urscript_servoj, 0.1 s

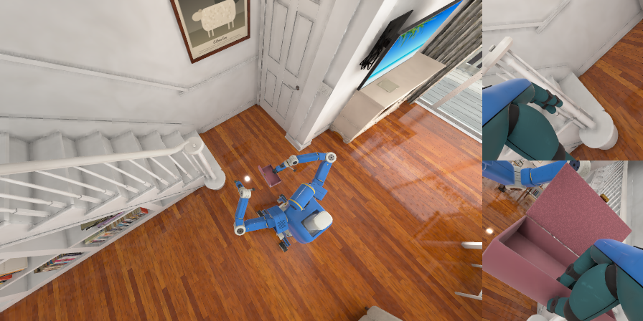R joints 97 87 -75 131 132 -30 -21, 421 -39 434, 10 38 -92, 24 88 40, 0, tips 14 33 124, 21 46 124, 4 50 124. L joints 43 81 3 120 79 -99 40, 490 326 470, 9 0 -100, -100 0 -9, 96, tips 15 12 123, 21 -106 124, 4 -106 125. Torso joints 395. Base. Camera 93 489 1930, 38 -20 -90, -56 -83 -5
servoj([1.6870, 1.5252, -1.3042, 2.2919, 2.3071, -0.5246, -0.3691]) # right
rq_move(255) # right
set_thumb([0.014, 0.033, 0.124]) # right
set_index([0.021, 0.046, 0.124]) # right
set_middle([0.004, 0.050, 0.124]) # right
servoj([0.7588, 1.4153, 0.0479, 2.0897, 1.3863, -1.7245, 0.7024]) # left
rq_move(0) # left
set_thumb([0.015, 0.012, 0.123]) # left
set_index([0.021, -0.106, 0.124]) # left
set_middle([0.004, -0.106, 0.125]) # left
set_torso([0.395])
set_base([0.000, 0.000, 0.0000])

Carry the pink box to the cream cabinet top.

servoj([1.6774, 1.5351, -1.2967, 2.2950, 2.3208, -0.5220, -0.3841]) # right
set_thumb([0.020, 0.062, 0.111]) # right
set_index([0.018, 0.026, 0.113]) # right
set_middle([0.005, 0.040, 0.118]) # right
servoj([0.7696, 1.4150, 0.0402, 2.0933, 1.3865, -1.7281, 0.7085]) # left
set_base([-0.001, -0.010, -0.0001])
